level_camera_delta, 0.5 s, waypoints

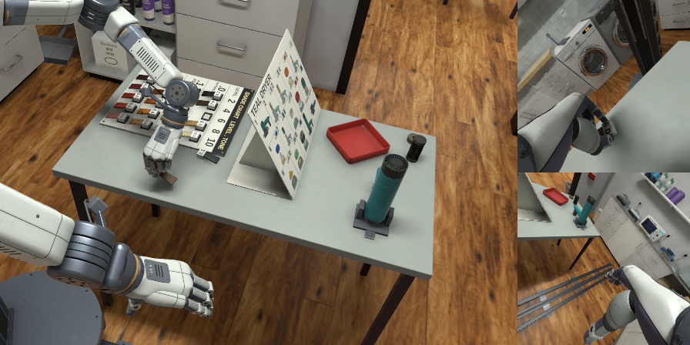R -81 740 398, 0 100 0, 96 0 27, 96, tips 15 -12 123, 21 106 124, 4 106 125, -13 107 122, -28 104 102. L -184 975 917, 0 100 0, 46 0 89, 12, tips 15 -27 124, 15 -64 126, 7 -44 67, -10 -40 59, -21 -40 54. Base. Camera 1827, 7 72 69, 100 -9 0

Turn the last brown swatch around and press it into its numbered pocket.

R500500501500500500500 L524482563500414501488t501487496i502514496m500500496r500499498l500499498 B500500500
